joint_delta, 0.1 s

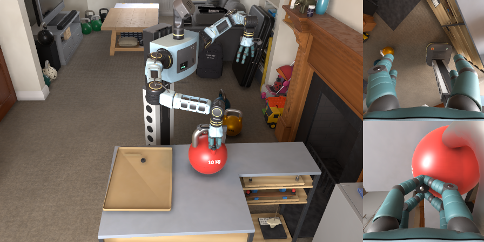R joints 78 55 -84 80 -96 85 76, 536 -339 197, 0 0 -100, -63 78 0, 0, tips 20 -2 130, 19 4 130, -19 6 131, -19 -2 130. L joints 151 67 -125 120 120 -99 138, 366 273 426, 0 0 -100, 0 -100 0, 112, tips 19 66 131, 19 -66 131, -19 -66 131, -19 66 131. Torso joints 692. Base. Camera 1112 -1416 1158, -49 67 -56, 80 60 2

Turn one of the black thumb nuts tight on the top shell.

R496499508498494505719500t499523485i500466473m500463472r500534473 L500501500500500500500500
